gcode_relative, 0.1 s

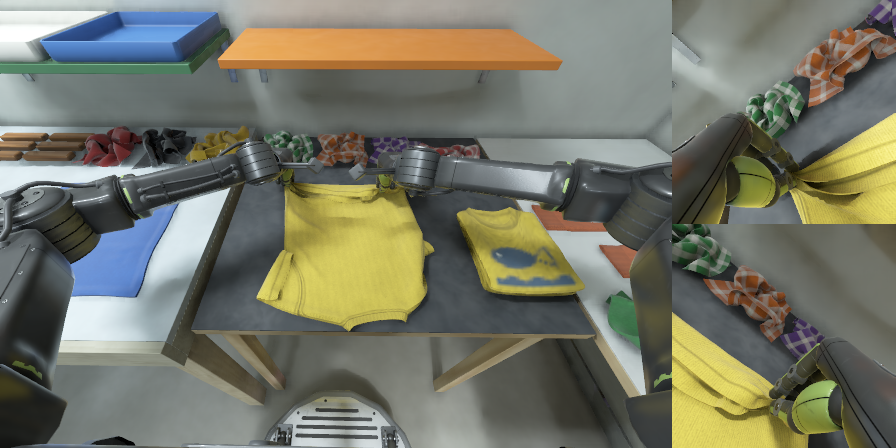R 612 -107 36, 24 2 -97, 97 6 24, 0, tips 15 41 125, 22 53 126, 2 49 126, -12 47 122, -28 49 109. L 633 137 30, 25 1 -97, -97 -1 -25, 0, tips 15 -44 124, 22 -55 127, 3 -43 123, -12 -47 122, -28 -49 109. Base. Camera 102 2 472, 66 1 -75, 2 -100 0

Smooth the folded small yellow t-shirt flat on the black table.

T1 G91 G1 X2.9 Y-1.2 Z3.8 A0.0 B0.7 C0.0 S0.0
T2 G91 G1 X1.0 Y0.4 Z2.7 A0.0 B0.7 C0.0 S0.0
